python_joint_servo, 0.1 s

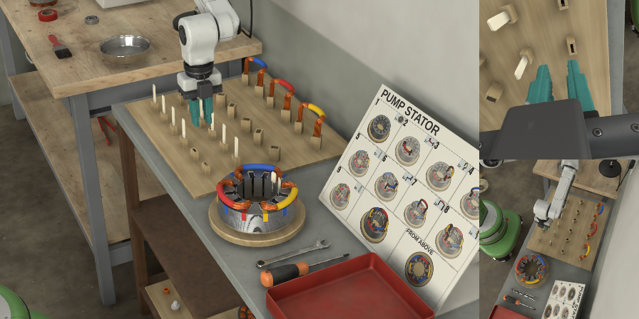R joints -30 90 120 124 -72 -65 2, 602 -130 126, 0 -1 -100, -99 17 0, 21. Torso joints 534. Base. Camera -132 -1470 1007, 44 71 -55, 84 -54 -1
arm.servo_j([-0.529, 1.575, 2.093, 2.161, -1.259, -1.134, 0.039])
arm.gripper.move(0.021)
torso.move(0.534)
base.move(0.000, 0.000, 0.000)

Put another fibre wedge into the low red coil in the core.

arm.servo_j([-0.688, 1.615, 2.159, 2.227, -1.223, -1.085, 0.084])
